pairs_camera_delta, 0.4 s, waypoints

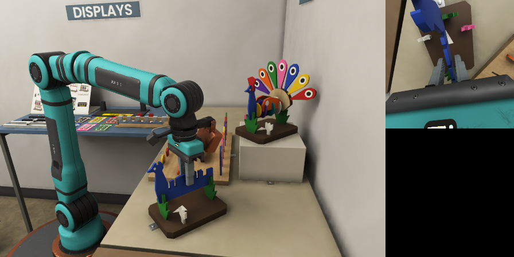R -17 137 747, 4 94 34, -54 -27 80, 22. Camera 1351, -4 -94 -35

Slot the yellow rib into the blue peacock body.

position x=-1 y=-17 z=-6 rotation rx=+0.0 ry=+0.0 rz=-0.2
